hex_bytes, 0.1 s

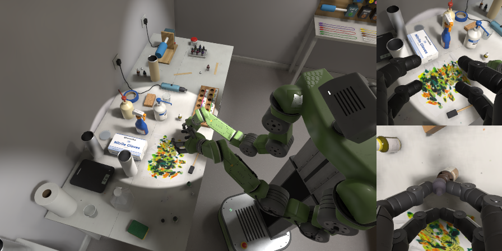R 11 1257 855, -31 92 24, 74 39 -55, 11, tips 19 -13 146, 18 14 146, -18 6 143, -18 -5 143. L -26 893 554, -58 58 57, 70 0 72, 44, tips 18 30 147, 18 -30 147, -18 -30 147, -18 30 146. Base. Camera 1328, 1 82 58, 100 -1 0

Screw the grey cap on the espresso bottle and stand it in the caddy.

7FB7EB8057597FA802FFF800800800800800800800800800800800800800800800800800800A7B800800800800800800800800800800800800800800800
